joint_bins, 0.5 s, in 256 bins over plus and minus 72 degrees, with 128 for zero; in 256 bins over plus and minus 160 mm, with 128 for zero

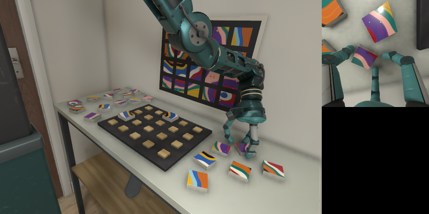R joints 26 37 38 -36 -92 -63, 452 -256 859, 0 0 -100, 76 65 0, 64, tips 0 -64 153, 25 14 153, -25 14 152. Torso joints 812. Base. Camera -110 -359 1194, 70 59 -41, 66 -75 6

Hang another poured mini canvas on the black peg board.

128 118 157 124 121 106 111 128 128 128 128 128 128 128 128 128 128 128 128 128
